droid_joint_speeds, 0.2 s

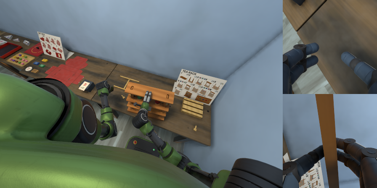R joints -63 -6 112 -47 -77 58, 465 93 1104, 100 5 8, -8 0 100, 6, tips 0 -12 144, 12 11 146, -12 11 146. L joints 37 3 95 17 -75 84, 463 537 892, 6 54 -84, 66 -65 -38, 36, tips 0 27 145, 12 -26 146, -12 -26 146. Torso joints 730. Base. Camera 97 24 1720, 48 17 -86, 33 -94 0

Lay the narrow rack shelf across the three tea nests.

[0.01, -0.03, -0.24, -0.05, 0.19, 0.20, 1.00, 0.000, 0.000, 0.000, 0.000, 0.000, 0.000, 0.000, 0.000, 0.000, 0.00, 0.00, 0.00, 0.00, 0.00, 0.00, 0.72, 0.000, 0.000, 0.000, 0.000, 0.000, 0.000, 0.000, 0.000, 0.000, 0.000, 0.000, 0.000, 0.00]
